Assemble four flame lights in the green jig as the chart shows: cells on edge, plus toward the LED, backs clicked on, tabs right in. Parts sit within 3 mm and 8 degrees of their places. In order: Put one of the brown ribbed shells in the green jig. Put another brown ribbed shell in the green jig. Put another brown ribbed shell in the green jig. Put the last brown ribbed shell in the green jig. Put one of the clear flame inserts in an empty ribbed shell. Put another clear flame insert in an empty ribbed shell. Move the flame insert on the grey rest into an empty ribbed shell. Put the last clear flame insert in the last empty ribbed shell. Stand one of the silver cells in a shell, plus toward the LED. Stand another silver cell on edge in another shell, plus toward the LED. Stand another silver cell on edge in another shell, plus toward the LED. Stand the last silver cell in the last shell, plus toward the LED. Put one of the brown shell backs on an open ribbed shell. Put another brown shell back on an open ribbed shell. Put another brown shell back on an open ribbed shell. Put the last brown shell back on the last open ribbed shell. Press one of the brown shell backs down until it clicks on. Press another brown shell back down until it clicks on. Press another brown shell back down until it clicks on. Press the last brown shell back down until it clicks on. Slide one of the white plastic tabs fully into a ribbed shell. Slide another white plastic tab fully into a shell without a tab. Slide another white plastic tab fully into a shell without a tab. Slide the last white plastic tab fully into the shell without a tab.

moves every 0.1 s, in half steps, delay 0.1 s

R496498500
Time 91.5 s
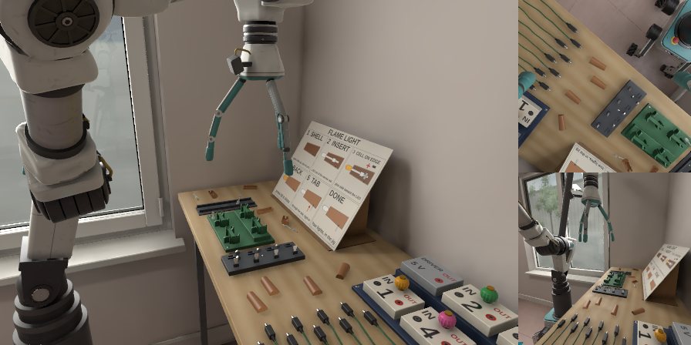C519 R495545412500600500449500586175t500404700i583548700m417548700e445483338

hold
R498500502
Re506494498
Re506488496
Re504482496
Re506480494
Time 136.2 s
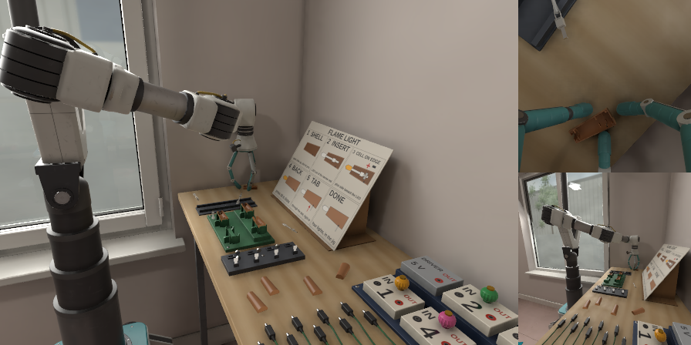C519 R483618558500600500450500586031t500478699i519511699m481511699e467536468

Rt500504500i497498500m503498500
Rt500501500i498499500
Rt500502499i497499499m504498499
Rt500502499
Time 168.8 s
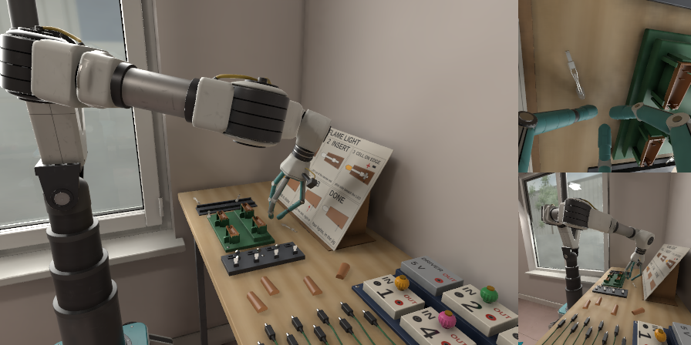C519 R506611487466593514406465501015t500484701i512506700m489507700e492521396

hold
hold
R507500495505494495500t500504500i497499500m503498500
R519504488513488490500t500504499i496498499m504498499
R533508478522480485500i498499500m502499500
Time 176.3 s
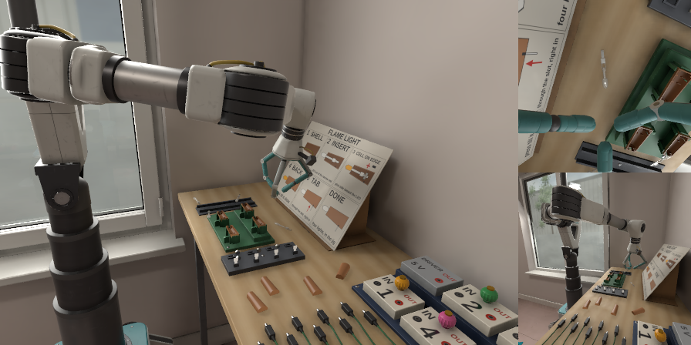C519 R508599487482596520404487476021t500483667i515509667m485509667e491515387

R496532502491496491500t500500501
R495562505484492484500e507512537
R491590507477490477500
R491598507475490475500
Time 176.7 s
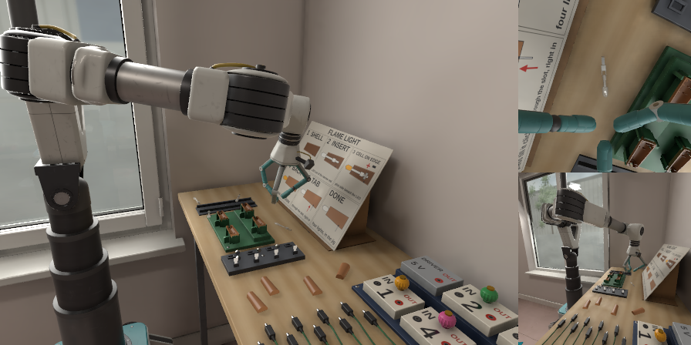C519 R508606487488598513404491473020t500484668i514509667m486508668e492516390

R491586505477490477500
R494560503484494484500
R496530502
R498510500498498496500
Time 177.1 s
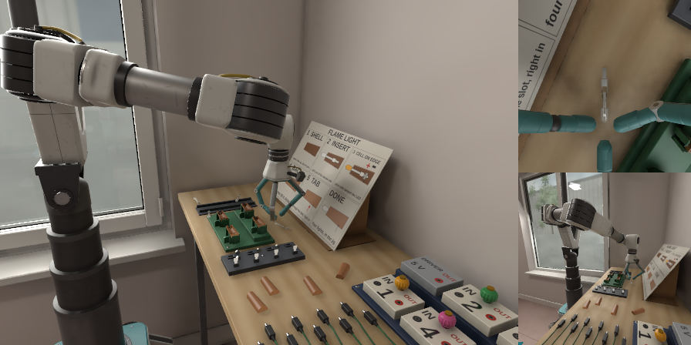C519 R508620487499600501405499469020t500484668i514509667m486508668e493521399

hold
hold
hold
R498518500
R498536500
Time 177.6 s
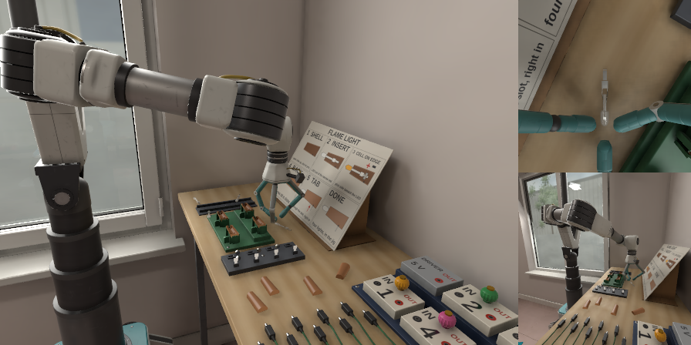C519 R508621487500600500405500468020t500484668i514509667m486508668e492522400

R498536500
hold
hold
hold
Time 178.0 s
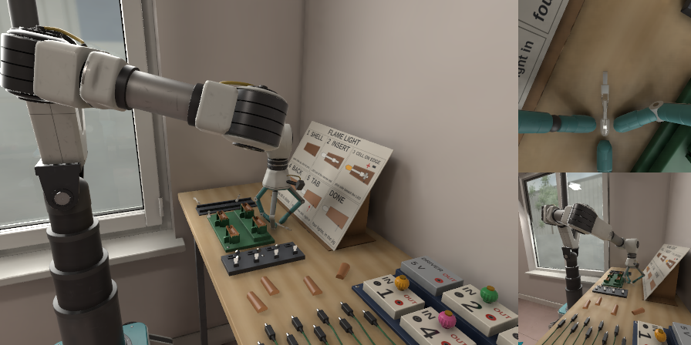C519 R508626487500600500405500468020t500484667i514509667m486508668e492525401

Rt500502500i498498500m503499500
Rt500505500i496497500m505498500
Ri496497500m504497500
Rt500504501i496498500m504497500
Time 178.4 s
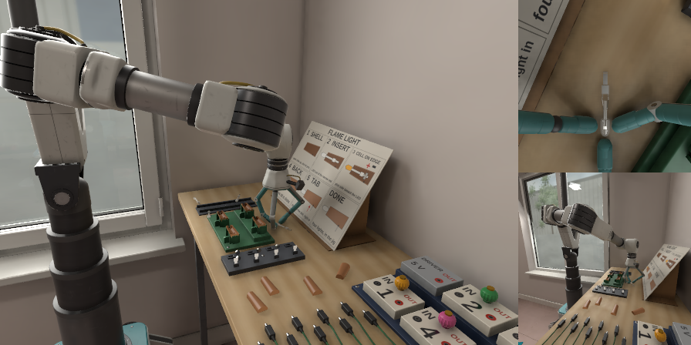C519 R508626487500600500405500468015t500487667i512507667m488507668e492525401

Rt500499501i500500501m504497500
Rt500500499i499499499m501500499
R498496500
R496472499500504500500
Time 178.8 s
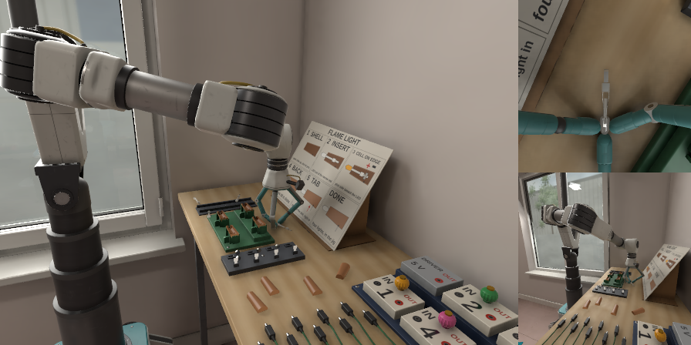C519 R508626487500600500405500468009t500488667i510506668m492505668e492525401

R490446497500508500500t500500501
R476424489500518500500
R459424481500530500500t500501500e501462462
R437444468500548500500
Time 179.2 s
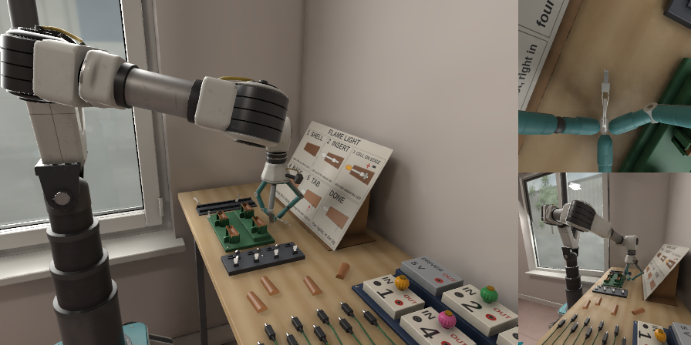C519 R507619486500600500404500473010t500488668i510506667m491505667e492522399

R422470462500558500500
R426490461498556500500
R440498470498546500500
R464498485498528500500i500499500
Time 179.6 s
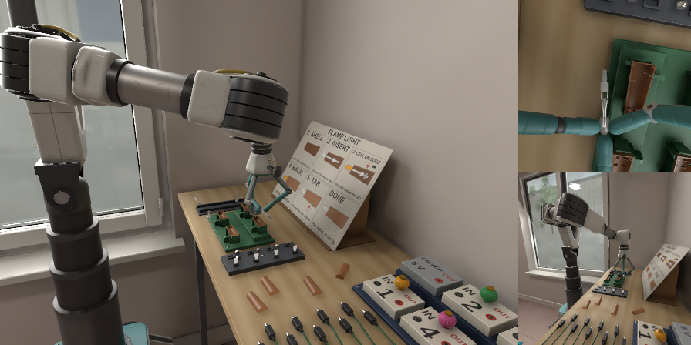C519 R495613480500600500400500503010t500488667i510506667m491505667e491519390

hold
hold
hold
hold
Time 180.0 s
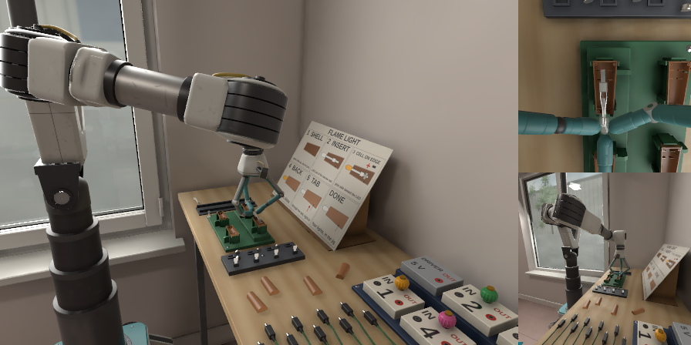C519 R491613478500600500401500515010t500488667i510505668m491505667e491520388

R496500501506504501500
R496500501510506503500
R496502499510506503500
R498502500506502501500
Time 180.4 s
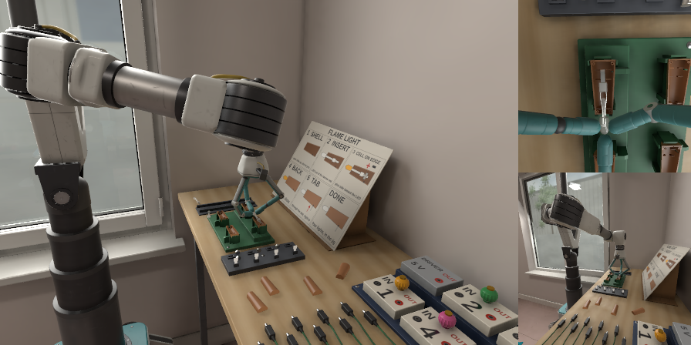C519 R491613478499600503402499518010t500488667i510505668m491505667e490521387

R498504502
R498504502
hold
hold
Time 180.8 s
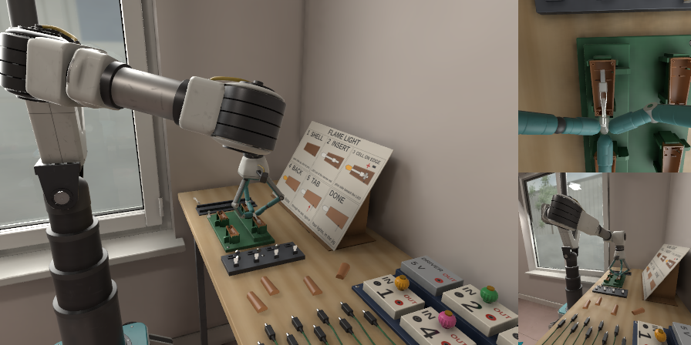C519 R491614478499600505402498518010t500488667i510505668m491505667e490522385

hold
R496502501
R496506501
hold
R498502502
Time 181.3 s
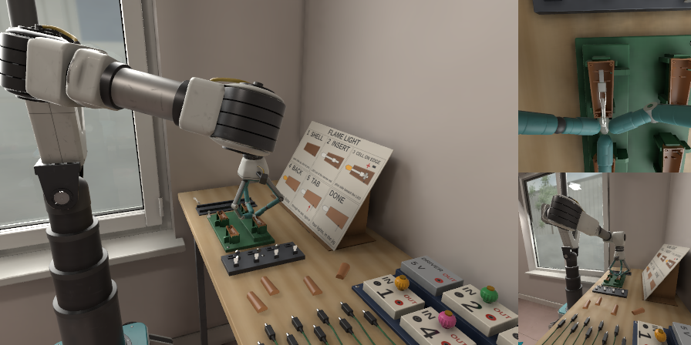C519 R491615478499600505402498518010t500488667i510505668m491505667e490522385

hold
Ri499500500
hold
hold
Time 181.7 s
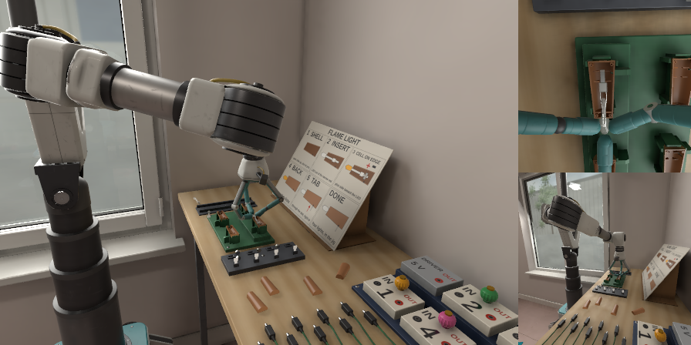C519 R491615478499600505402498518010t500488667i510506668m491505667e490522385

Ri500499500
Rt500499500i501500500
Rt500498500i502500500m499501500
Rt500498500i502501500m498501500
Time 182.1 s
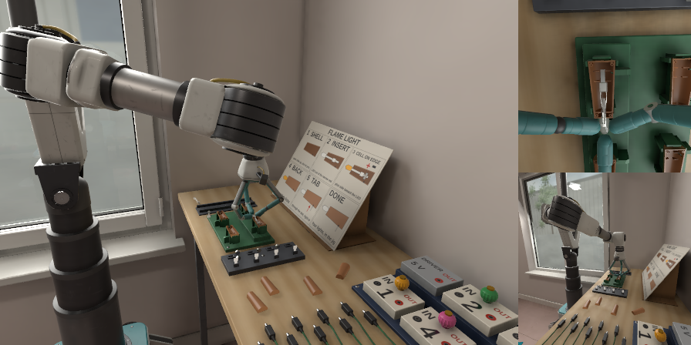C519 R491615478499600505402498518010t500488667i511506668m491505667e490522385

hold
R498494500t500499500
R498478500t500499500
R498464500m499501500
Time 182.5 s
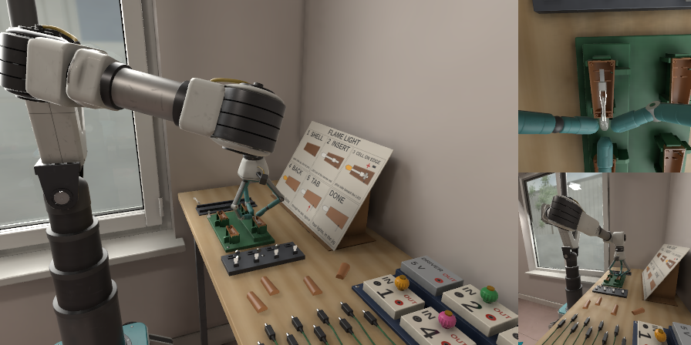C519 R491615478499600505402498518014t500486667i512507668m489506667e490522385

R498466500
hold
Rm499500500
R498496502
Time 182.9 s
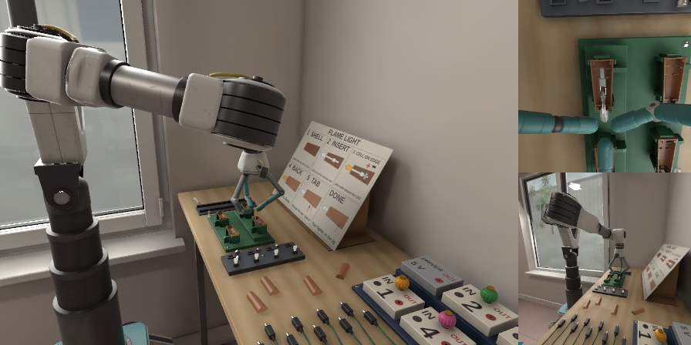C519 R491610478499600505402498518015t500486667i512507668m489507667e490520384

hold
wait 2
R492494503500516500500t500498500i502502499m498501500
R485490506498536500500
R475484511498562502500e503500506
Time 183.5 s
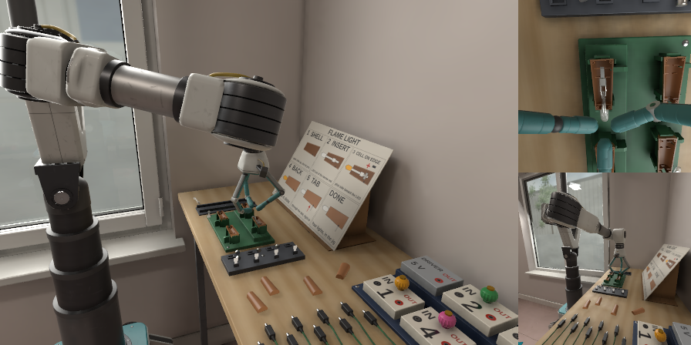C519 R491610478499600505402498520017t500485667i513507668m487507667e490520384

R468482514499580504500
R464482515499594504500
R462486515497600504500
R460490517497604504500
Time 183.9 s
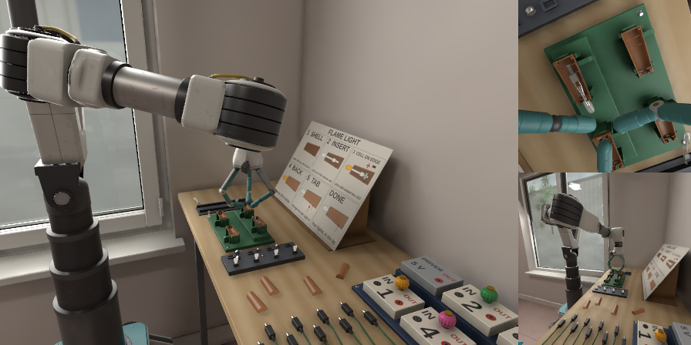C519 R486607480499600505419497559020t500484667i514508667m486508667e490521386

R460494517497604504500
R460496517498604502500e498522516
R460498517498604502500
R460498517498606502500
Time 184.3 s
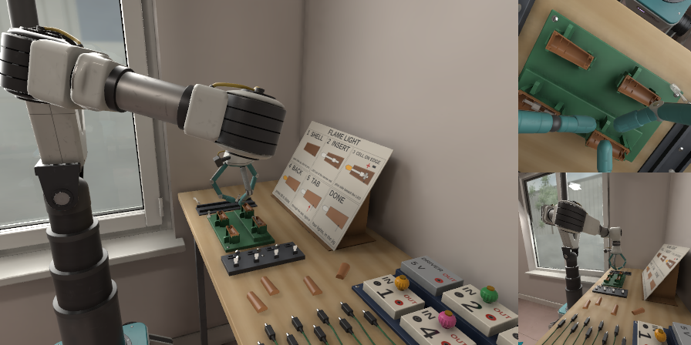C519 R480606483500600503469497595020t500484667i514508667m486508667e490525390

R460498517498606502500
R460498515498606502500
R460498517498604502500e494528519
R460498517498604502500e495528521
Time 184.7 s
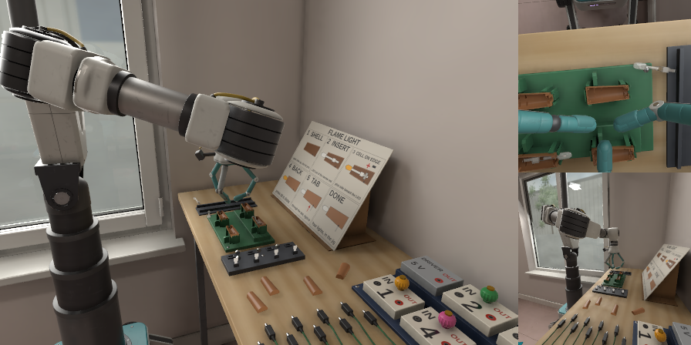C519 R473606485500600502532498595020t500484667i514508667m486508667e490530394

R462500517498604502500
R460504517498604502500
R462510517498604500500
R462520517498602500500
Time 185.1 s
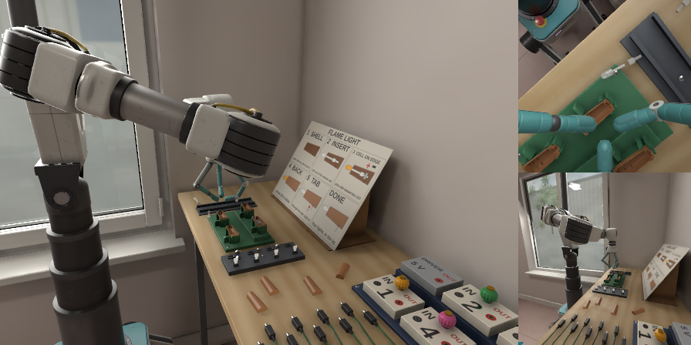C519 R467607488500600501581499558020t500484667i514509667m486508667e488536398

R462528517500600500500
R464538515500594500500e478552515
R465544513500588500500
R473544512498572500500
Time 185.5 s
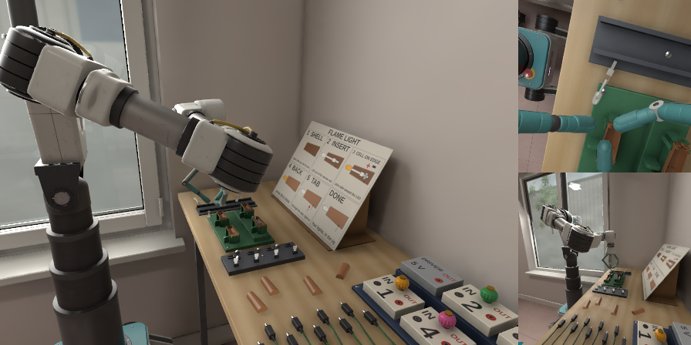C519 R460611491500600501600500502020t500484667i514509667m486508667e485545403

R479536509498554500500
R487522506500530500500
hold
hold
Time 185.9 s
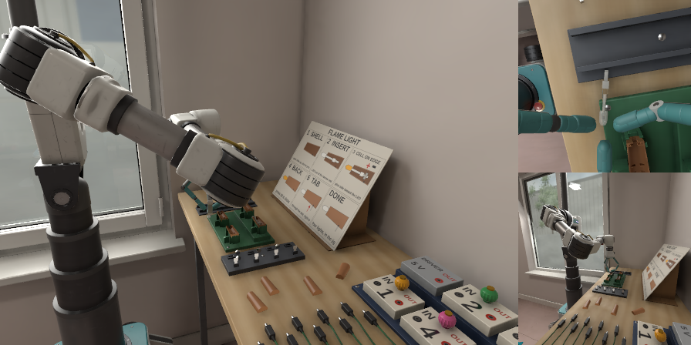C519 R457618492500600500594500467020t500484667i514509667m486508667e481553405

hold
R498520500502504500500
R498538498504508499500
R498536496
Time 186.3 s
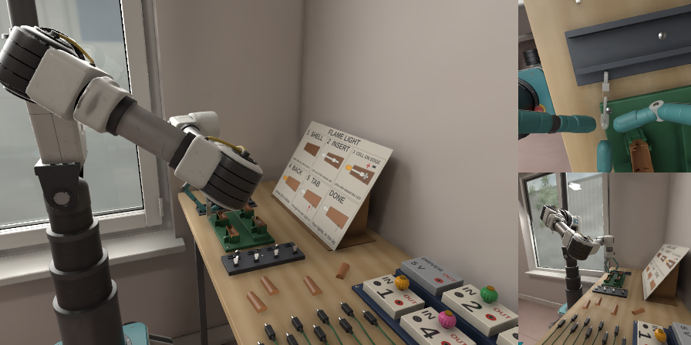C519 R456620492500600501593501464020t500484667i514509667m486508667e481553404

hold
hold
R498500500
hold
Rt500502500i498499500m502499500
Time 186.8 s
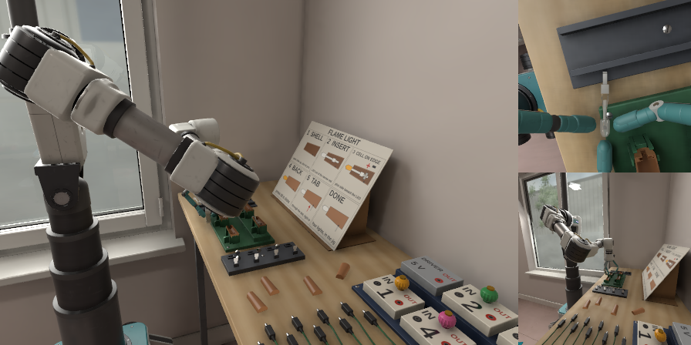C519 R457624492500600502593501462020t500484667i514509667m486508667e479556402

Rt500505500i496498500m504498500
Ri496498500m504498500
Rt500505500i496497500m504498500
Rt500505500i496497500m504497500
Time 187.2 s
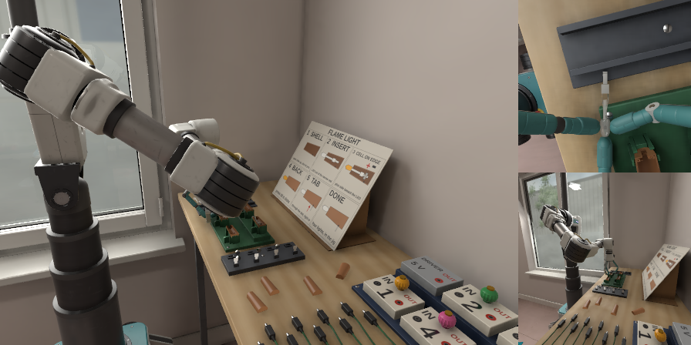C519 R457624492500600502593501462011t500488667i510507667m490506667e479556402

Rt500500501i500499500m500499500
R498496502t500500499i500499499m500500499
R498480502500494500500
R500462502500486498500i499499499
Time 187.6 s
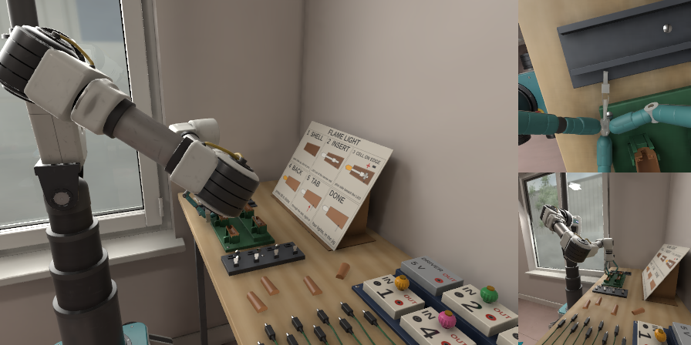C519 R457624492500600502593501462010t500489668i510506668m490506667e479556402

R502452502502462498500e522462501
R502454502500438498500e527452503
R504458503500416498500e529444504
R504464503498402498500e529444504
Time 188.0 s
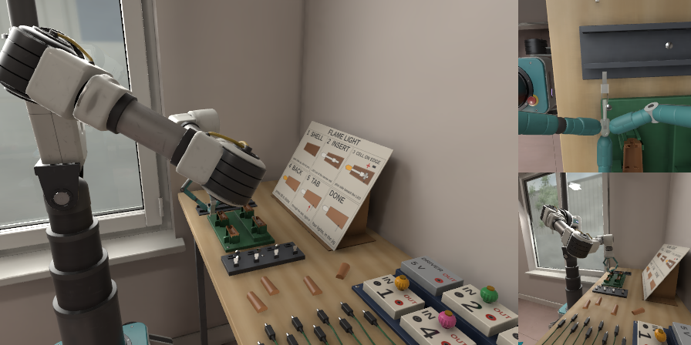C519 R457616492500600502599500487010t500489667i510506667m490506667e482551403

R504476503498396498500e525448505
R506486503498392498500e521454503
R506494503498390498500e518458502
R506496503498390498500
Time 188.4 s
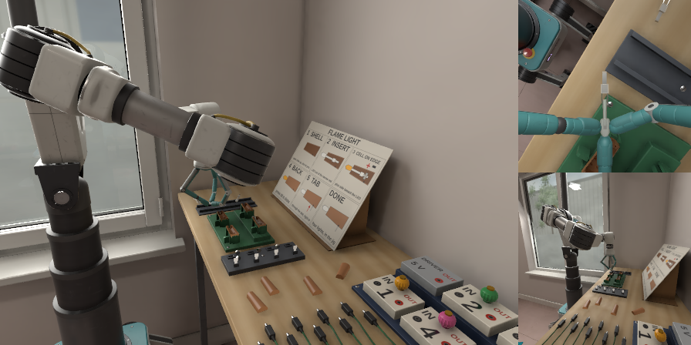C519 R459613492500600502588499547010t500489667i510506667m490506667e487542404

R506498503500390500500
R506498503500390500500
R506498501500390498500e512462502
R506498503500390498500
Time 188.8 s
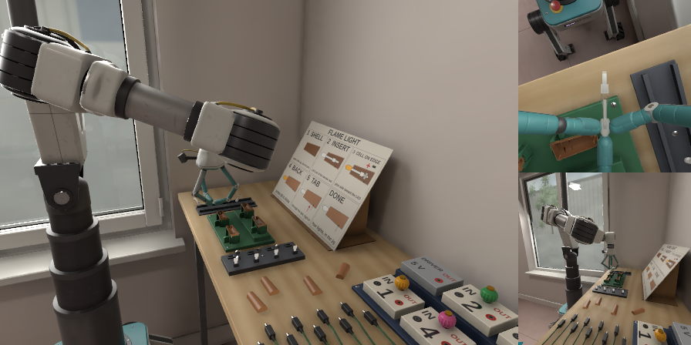C519 R460613493500600501540499592010t500489667i510506667m490506667e489535405

R506498503498390498500
R504498503498390498500
R506498503500390498500e511460505
R504500503500390498500
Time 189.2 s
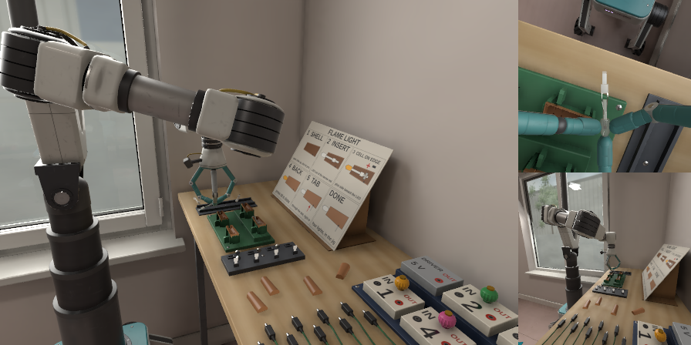C519 R461612493500600501475499597010t500489667i510506667m490506667e491529407

R506502503500392498500
R506508503498394500500
R506512503498396500500
R506514503498402500500
